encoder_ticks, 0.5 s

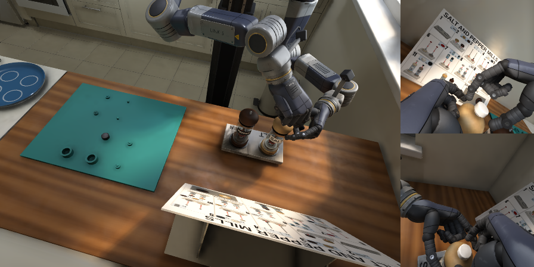R joints -12 70 -62 58 62 -61 13, 506 229 1035, -15 14 -98, 60 80 3, 27, tips 15 18 124, 15 77 125, 7 44 74, -10 41 64, -22 40 58. L joints 58 10 -24 88 82 -73 3, 504 236 1003, 25 -95 -21, -97 -25 0, 51, tips 15 -2 124, 15 -92 125, 6 -43 74, -10 -40 66, -21 -39 59. Torso joints 653. Base. Camera 928 48 1463, -57 -8 -82, -24 97 7
1908,2846,1342,2713,2749,1349,2195,27,15,18,124,15,77,125,7,44,74,-10,41,64,-22,40,58,2704,2165,1772,3048,2982,1220,2084,51,15,-2,124,15,-92,125,6,-43,74,-10,-40,66,-21,-39,59,653,0,0,2048

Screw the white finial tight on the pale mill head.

1918,2849,1326,2772,2672,1338,2319,55,15,-1,124,15,94,126,7,44,74,-10,40,66,-21,39,59,2705,2165,1772,3048,2982,1220,2084,20,15,-17,124,15,-76,125,6,-43,74,-10,-40,66,-21,-39,59,653,0,0,2048
